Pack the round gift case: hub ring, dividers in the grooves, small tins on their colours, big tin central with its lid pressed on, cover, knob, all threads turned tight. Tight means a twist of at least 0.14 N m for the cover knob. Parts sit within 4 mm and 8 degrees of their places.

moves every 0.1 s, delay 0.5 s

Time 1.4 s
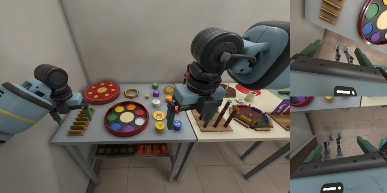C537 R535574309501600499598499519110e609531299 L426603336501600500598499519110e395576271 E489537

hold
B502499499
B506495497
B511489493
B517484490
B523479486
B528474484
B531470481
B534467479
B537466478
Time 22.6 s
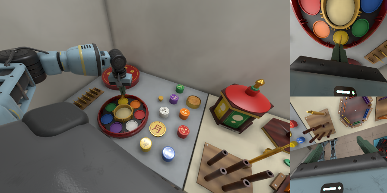C545 R602571249500600500583500444110e630534179 L473623368500600500402500518002e406553331 E534546

L500505500
L500503500
hold
hold
L499504501
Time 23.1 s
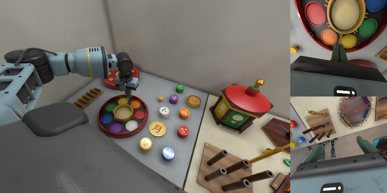C545 R602571249500600500583500444110e630534179 L478625365500600500404500530002e410555333 E534546

L499508501500499500500
L499512501
L500513501
L500517501
L499519499e502503501
L499515499
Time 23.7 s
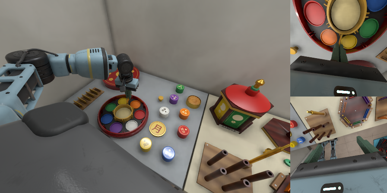C545 R602571249500600500583500444110e630534179 L478627366500600500404500529002e410556333 E534546

L499512499
hold
hold
L499503499
L499492499
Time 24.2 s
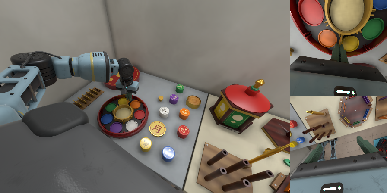C545 R602571249500600500583500444110e630534179 L478631366500600500404500528002e411556333 E534546

L499478499
R500499499 L501467502
L506476512
L512488525
L519497538
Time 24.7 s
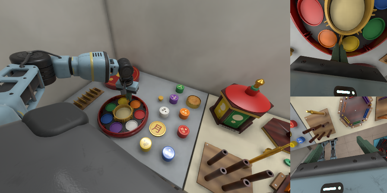C545 R602571249500600500583500444110e630534180 L478631366500600501404500528002e411556333 E534546

L523498547e543500513
L522500545e546499511
L519501540
L513507527
L506515514
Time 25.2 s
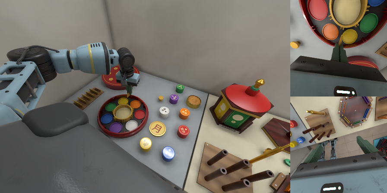C545 R602571249500600500583500444110e630534179 L480621371500600500404500528002e414553335 E534546

L502522506
L501525502
L500522500
L500517499
L499511497
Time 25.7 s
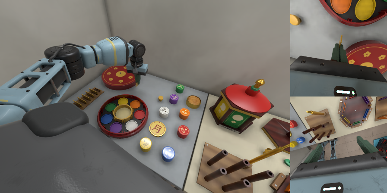C545 R602571249500600500583500444110e629534179 L491623393500600500404500528002e437555339 E534546

L499508495
L498508494
L497511493
L498512493
L498510496
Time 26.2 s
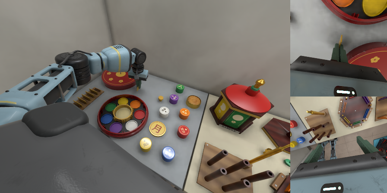C545 R602571249500600500583500444110e630534179 L491633393500600500404500528002e439560339 E534546

hold
L499507498
hold
hold
hold
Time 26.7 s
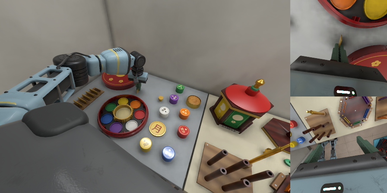C545 R602571249500600500583500444110e630534179 L491635392500600502404500528002e437561339 E534546

hold
L499507498497500500500
L499509497
L499510497497500501500
L499510497
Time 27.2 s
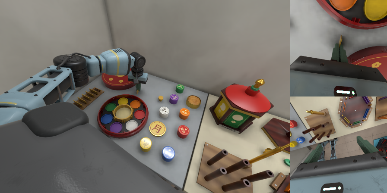C545 R602571249500600500583500444110e630534179 L491636392500600502404500528002e437561339 E534546

L499509497
hold
hold
hold
L499500497
L499490497
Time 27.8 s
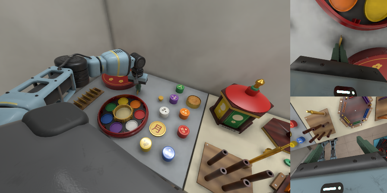C545 R602571249500600500583500444110e630534180 L490637391500600500404500528002e437562339 E534546

L498474498e493484502
L497463496501500500500
L492468484
L486482472
L480492462
L477498456500501500500
L480501459e463496488
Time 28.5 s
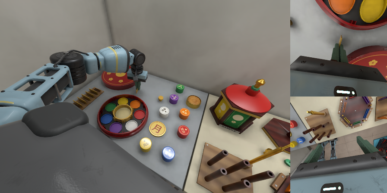C545 R602571249500600500583500444110e629534179 L490627390500600500404500528002e434557339 E534546

L485503468e475496491
L492506482
L496508493499500500500
L499508499
L500508500
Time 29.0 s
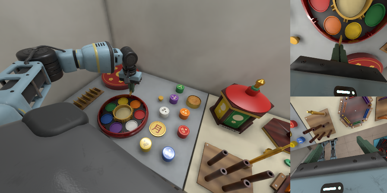C545 R602571249500600500583500444110e630534179 L481622372500600501404500529002e417554335 E534546

L500506499
L500503500
hold
L500501500
hold
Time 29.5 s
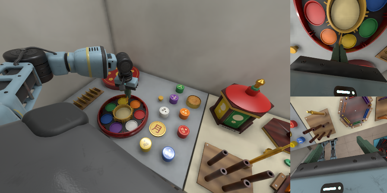C545 R602571249500600500583500444110e630534179 L478625366500600500404500529002e410553333 E534546

hold
L500504500
L500508500500499500500
L500511500
L500513500
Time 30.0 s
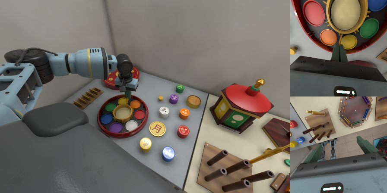C545 R602571249500600500583500444110e630534179 L478626365500600500404500529002e410554333 E534546

L500514500
L500512500
L501509500
L500506500
hold
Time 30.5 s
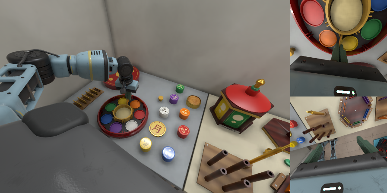C545 R602571249500600500583500444110e630534179 L478630365500600500404500528002e410555333 E534546

hold
hold
L500500500500500500513
hold
hold
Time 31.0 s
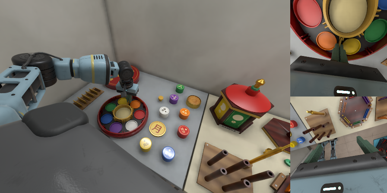C545 R602571249500600500583500444110e630534179 L478635365500600500404500528002e411557333 E534546

hold
L500495500
L500487500
L498478501500499500505
L494473502500496500500
L486478504500491500500
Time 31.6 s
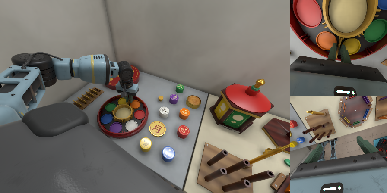C545 R602571249500600500583500444110e630534179 L478635365500600500404500528015e411557333 E534546

L477489507500486500500
L472497510500482500500
L471499511500481500500e483495491
L471500511500481500500e484495491
L471500511500481500500e485497491
